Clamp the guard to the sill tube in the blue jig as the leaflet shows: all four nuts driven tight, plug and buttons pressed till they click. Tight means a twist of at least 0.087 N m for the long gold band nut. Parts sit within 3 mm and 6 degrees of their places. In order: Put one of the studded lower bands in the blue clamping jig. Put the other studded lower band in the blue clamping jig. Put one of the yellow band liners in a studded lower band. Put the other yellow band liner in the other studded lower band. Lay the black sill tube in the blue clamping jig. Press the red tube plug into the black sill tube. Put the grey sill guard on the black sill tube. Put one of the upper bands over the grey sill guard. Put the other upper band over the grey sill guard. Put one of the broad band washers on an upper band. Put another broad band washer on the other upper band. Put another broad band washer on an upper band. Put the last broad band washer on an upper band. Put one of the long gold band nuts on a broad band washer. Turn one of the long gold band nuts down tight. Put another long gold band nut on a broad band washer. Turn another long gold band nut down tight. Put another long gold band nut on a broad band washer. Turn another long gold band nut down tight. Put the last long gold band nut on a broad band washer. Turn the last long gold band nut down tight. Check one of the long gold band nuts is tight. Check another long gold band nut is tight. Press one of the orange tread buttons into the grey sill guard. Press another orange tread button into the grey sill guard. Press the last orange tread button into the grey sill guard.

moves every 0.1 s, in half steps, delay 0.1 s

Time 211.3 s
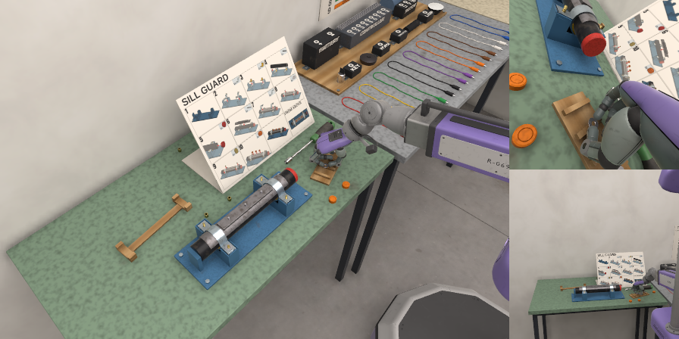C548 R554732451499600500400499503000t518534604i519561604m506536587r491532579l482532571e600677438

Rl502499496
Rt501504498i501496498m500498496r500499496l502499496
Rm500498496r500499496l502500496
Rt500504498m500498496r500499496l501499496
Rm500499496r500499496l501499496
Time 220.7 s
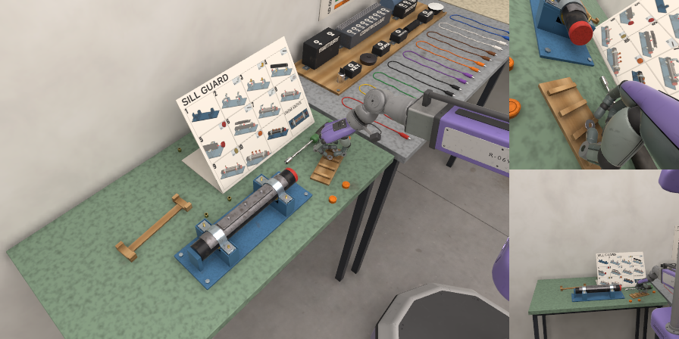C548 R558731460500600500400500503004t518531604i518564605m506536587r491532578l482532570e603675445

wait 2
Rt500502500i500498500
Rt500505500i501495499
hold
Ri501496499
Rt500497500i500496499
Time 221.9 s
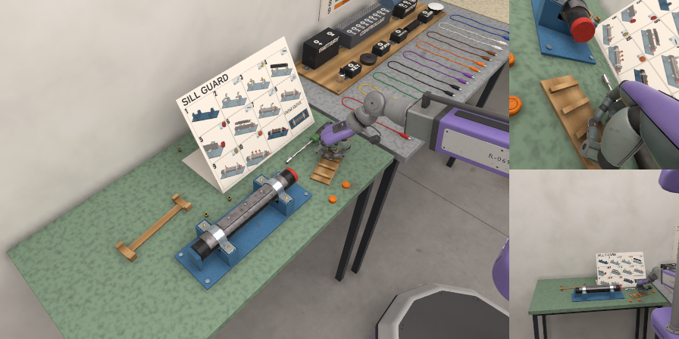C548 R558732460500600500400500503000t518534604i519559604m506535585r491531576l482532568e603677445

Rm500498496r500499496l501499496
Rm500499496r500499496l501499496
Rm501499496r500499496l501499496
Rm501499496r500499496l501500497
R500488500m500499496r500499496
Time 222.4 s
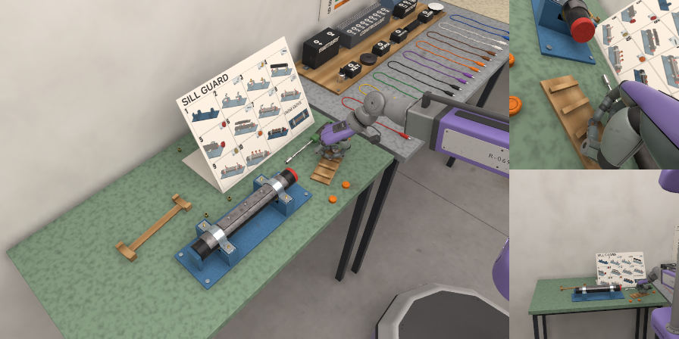C548 R558732460500600500400500503000t518534604i519560604m506533579r492530571l483530562e603677445

R500470500m500499496r500499496l500501498
R489446496500496502500
R468428489500492502500m500500497r500500496
R440426480500484500500
R414440470500480500500
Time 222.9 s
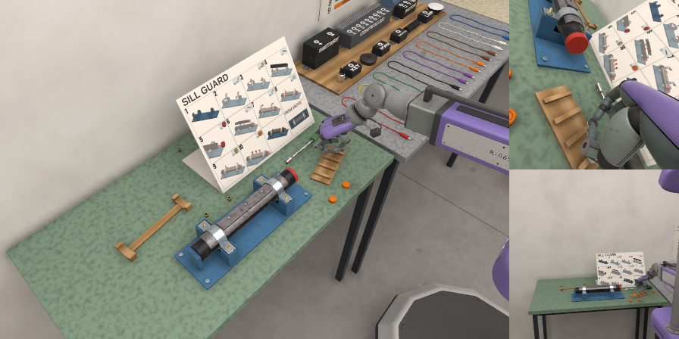C548 R555723459500600500400500500000t518535604i519560604m507532574r492529567l483531558e601670445

R398456460500476500500
R391466453500474500500
R392472447500472500500
R393478445500474502500
R396482438498474502500
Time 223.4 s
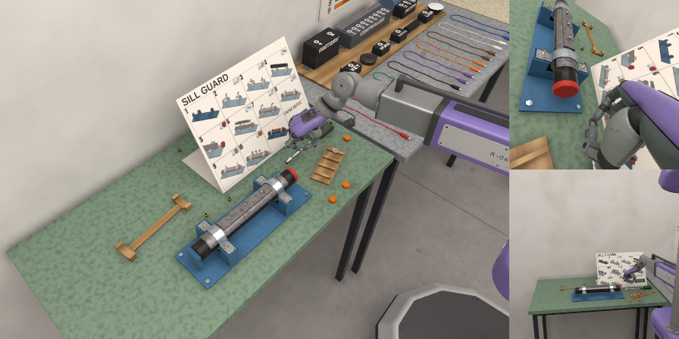C548 R532713449501600501402501481000t518535605i519560604m507532572r492529566l483531558e578661443

R398486436498474502500
R401488431498474502500
R403490427500476502500
R406492424500476502500
R408494420500476502500
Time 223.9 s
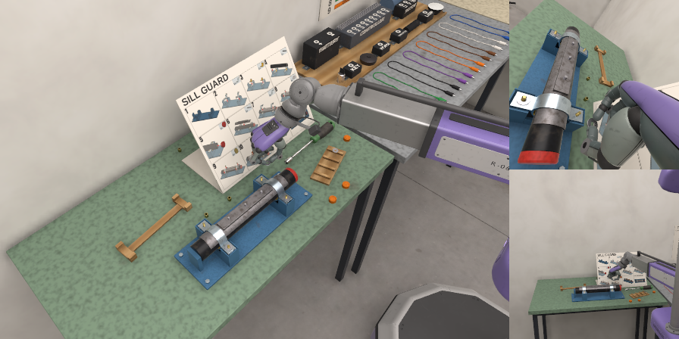C548 R507710433501600501408501460000t518535605i519560604m507532572r492529566l483531558e553658436

R414496419498476502500
R417498414498478502500
R418502412498476502500
R422506410500478500500
R426510411500478500500
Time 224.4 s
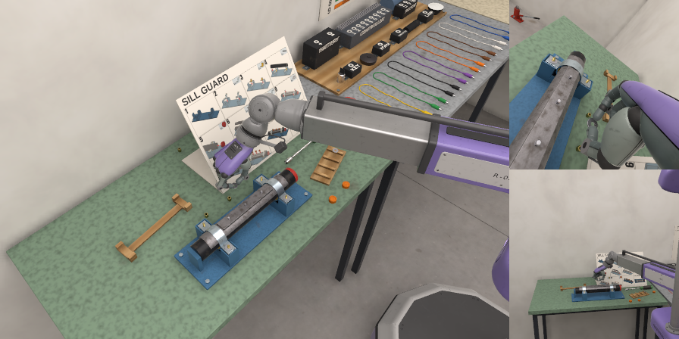C548 R485709413500600501418501442000t518535605i519560604m507532572r492529566l483531558e529658423

R433512414498480502500
R445512424498482502500
R459512438498486502500
R475508462
R491502481
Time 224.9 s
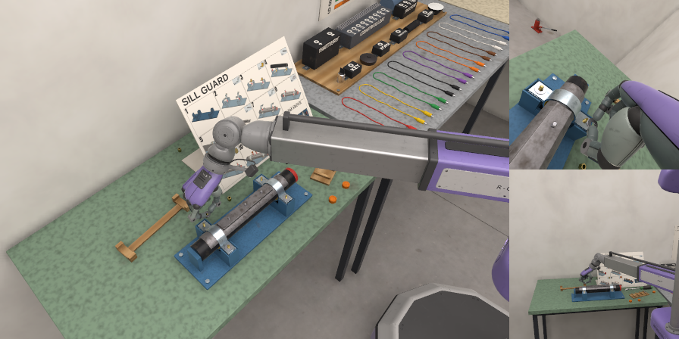C548 R469713393500600501429501430000t518535605i519560604m507532572r492529566l483531558e511661409

hold
R504496499500498500500
hold
R502498502
hold
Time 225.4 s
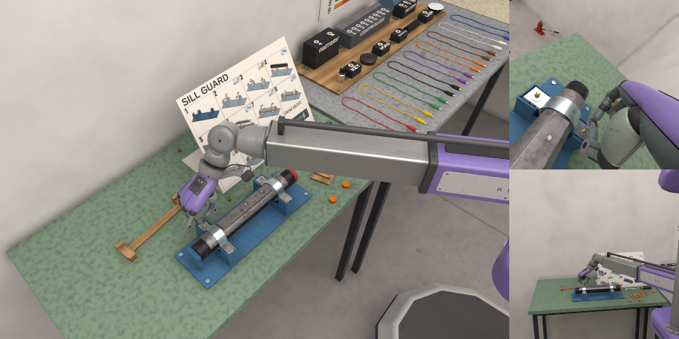C548 R468713391500600501430500429000t518535605i519560604m507532572r492529566l483531558e509662408

R505502503500500502500
R509506505
R511510504501500504500
R509510505
R505508503
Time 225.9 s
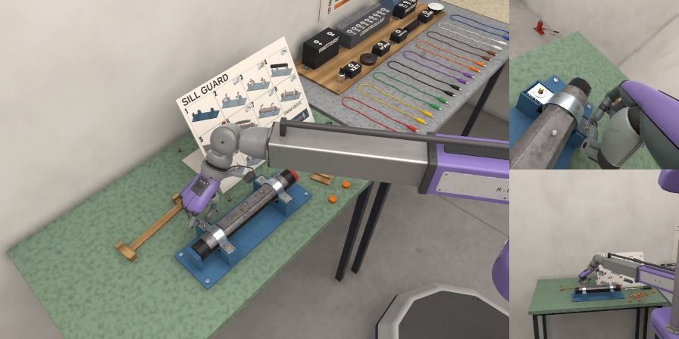C548 R469715392498600501430500429000t518535605i519560604m507532572r492529566l483531558e511663408

R500506502
R498506500
R496504499
R498502498
R498502500
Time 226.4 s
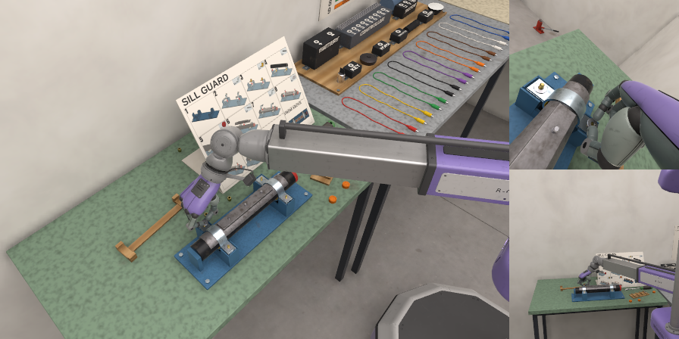C548 R468717392498600501430499429000t518535605i519560604m507532572r492529566l483531558e510665408

R502502500
R502502500
R504502501
R504500501
hold
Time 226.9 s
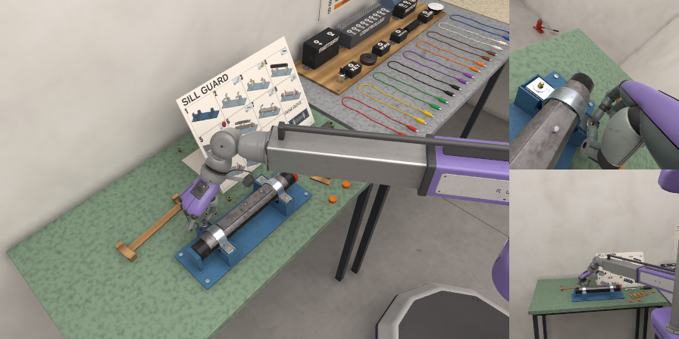C548 R468719392498600501430499429000t518535604i519560604m507532572r492529566l483531558e510666408

hold
hold
hold
R506498501
hold
hold
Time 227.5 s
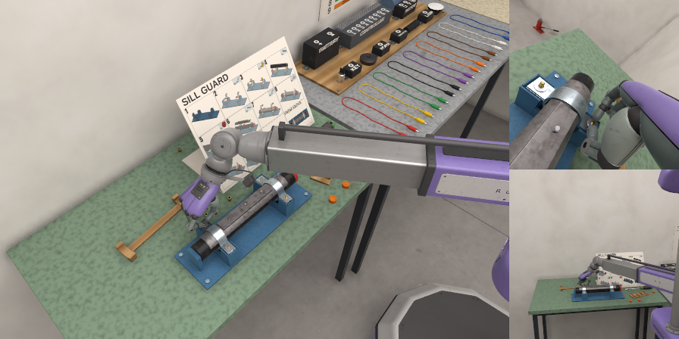C548 R468719392498600501430499429000t518535604i519560605m507532572r492529566l483531558e510667408

R504496501
hold
hold
Rt500501499i500497498
Rt500499500i500500499r500500499
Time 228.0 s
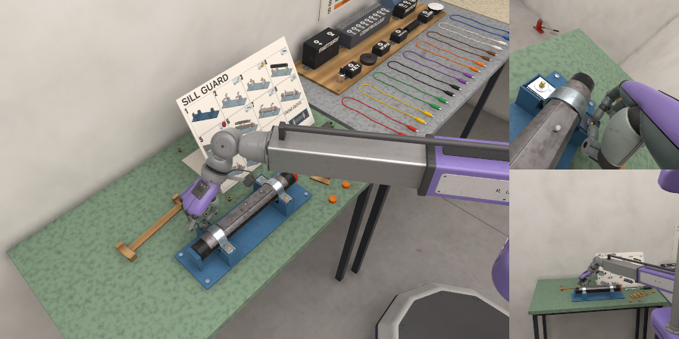C548 R468719392498600501430499429000t517535604i519561605m507532572r492529566l483531558e510666408

Ri500501500r500500499
Rr499500500
R502496500t500498500i500501500r499500500
R502494500t500498500i500501500r500500499
R502490500t500497500i500503500r500500499
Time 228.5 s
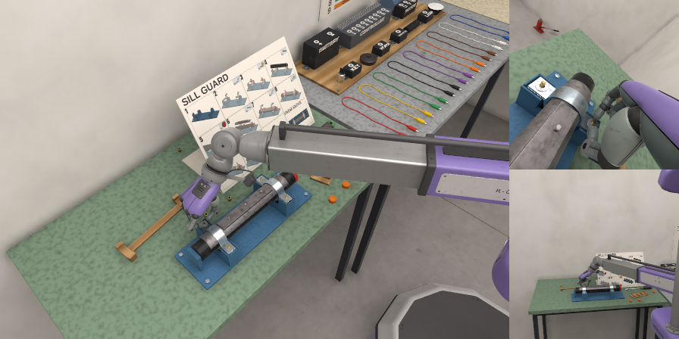C548 R468718392498600501430499429000t517534604i519562605m507532572r492529567l483531558e511666408

R502486500m500501506r500500503l500499504
R502478500i499501500m500502509l500500504
R504472499m500502510r500502509l500501509
R504462499m499503508l500501507
R502458500m500501503r500502506l500501504
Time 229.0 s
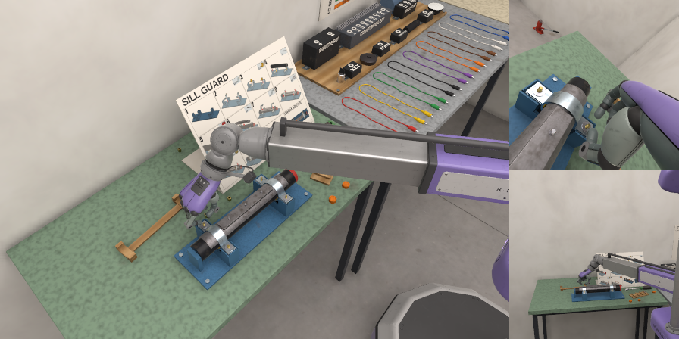C548 R468714392498600501430499429003t517531604i518564605m507534582r492530573l483531564e511663408

R502468502m500501503l500501502
Rm500501503r499501502l500501504
hold
Rl500501502
Rm500501501l500500501
R513494508500504500500
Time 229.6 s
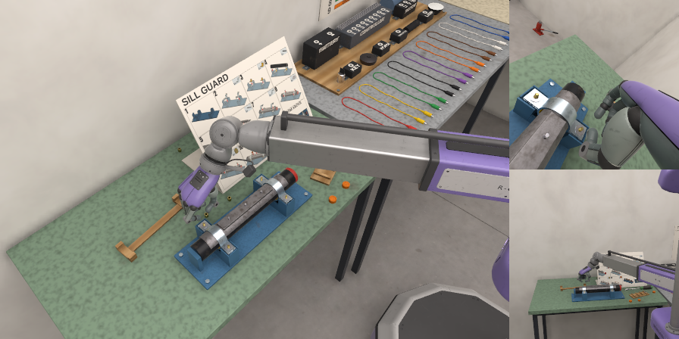C548 R468710392498600501430499429004t517531604i518564605m506536587r491532579l482532570e511659408

R536486524500510500500l500500501
R562480544500516500500
R583478559500518500500
R592480566500520500500
R597484571500522500500
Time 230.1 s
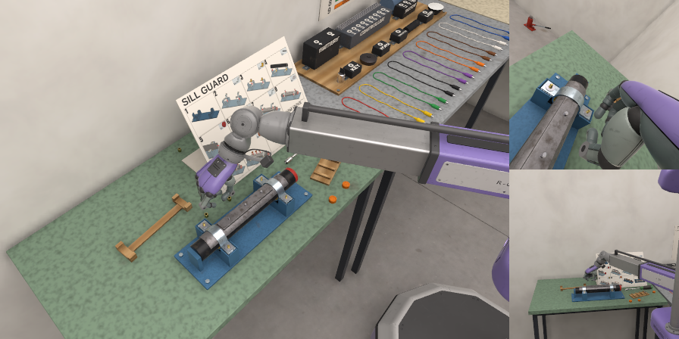C548 R480707401498600501423499436004t517531604i518564605m507536587r491532579l482532570e522657413

R597488571500524498500
R595492569500522498500
R595496569500522498500
R595500569500522498500
R595504569500522498500
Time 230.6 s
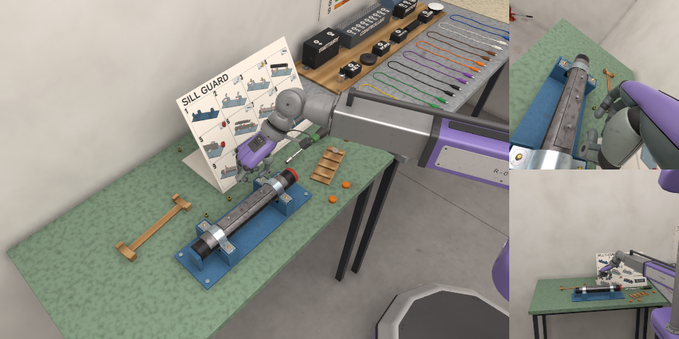C548 R503705418498600501412499452004t517531604i518564605m507536587r491532579l482532570e547655423

R595506571500522498500
R595506569500522498500
R595508569502522500500
R595510569502522500500
R595514569500522498500
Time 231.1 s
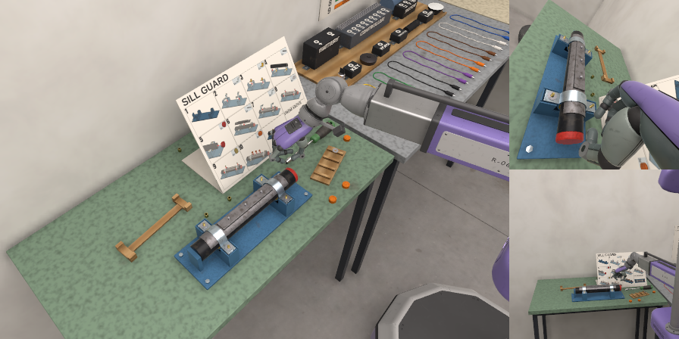C548 R525707435499600501405499469004t517531604i518564605m507536587r491532579l482532570e570656433

R595516569500522498500
R592520568500522498500
R592524568500522500500
R590528568500522500500
R586528565502522498500
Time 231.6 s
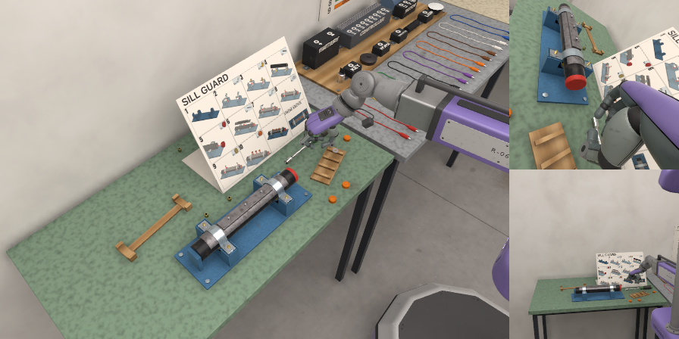C548 R547712452499600500401499488004t517531604i518564605m507536587r491532579l482532570e592660441

R581530560502520498500
R569528551500516498500
R555524539500512500500
R535516527502508498500
R518508511
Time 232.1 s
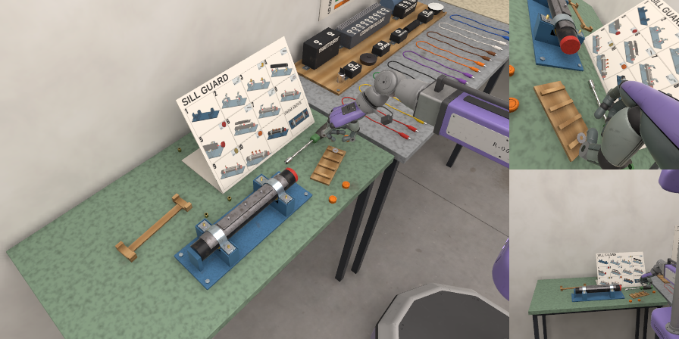C548 R564719464499600500400499502004t517531604i518564605m507536587r491532579l482532570e609666449

hold
R502498500500500500500
R500498500
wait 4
R500500498
hold
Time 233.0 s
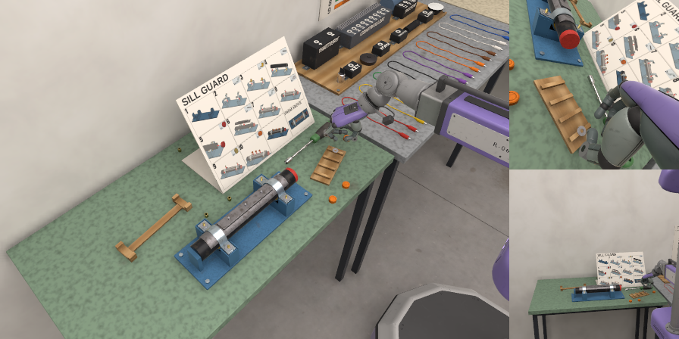C548 R565719465500600500400500503004t517531604i518564605m507536587r491532579l482532570e609667449

hold
hold
R497522507
R494544513
R494554513
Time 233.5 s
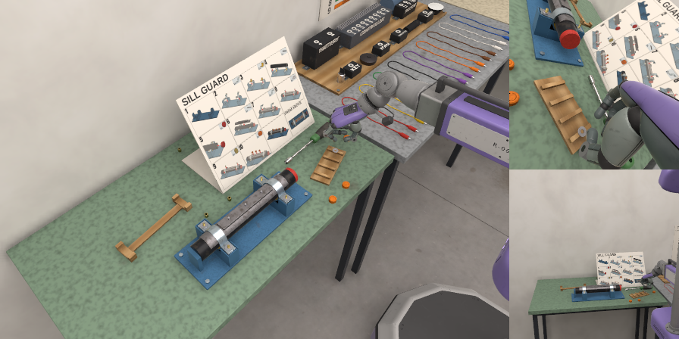C548 R564721465500600500400500503004t517531604i518564605m507536587r491532579l482532570e608668449

R497546509
R498534502
R500526500
hold
R502504500
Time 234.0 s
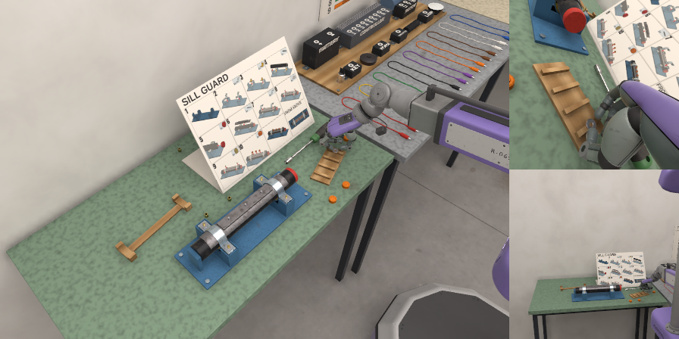C548 R563731467500600500400500503004t517531604i518564605m507536587r491532579l482532570e607676451

hold
hold
R502500500
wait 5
Rt500503500i500497500
Rt500505500i501496499
Ri501496499
R502500500i501496499
Rt500499500i500499500m500500499
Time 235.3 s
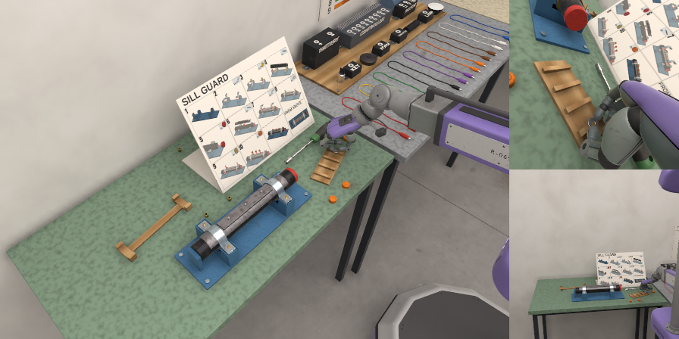C548 R563732467500600500400500503000t517535604i519561604m507536587r491532579l482532570e607677451

Rt500501498i500497499m500499496r501499496l501500498
Rt501502498m500498496l501499496
Rt501504498i501496498m500498496r500499496l502499496
Rm500498496r500499496l501499496
Rt500504498m500498496r500499496l501499496
